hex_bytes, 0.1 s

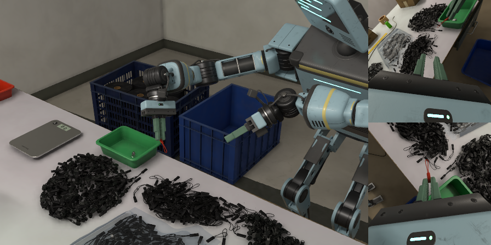R -89 760 1202, 6 78 -62, -89 -23 -39, 8. L 134 709 1110, -85 52 -12, 18 49 85, 21. Camera 865, -1 51 86, 100 1 0

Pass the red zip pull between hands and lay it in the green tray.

79D84A7C97B97BC8D7F4B8047FD7FC800800800CE1
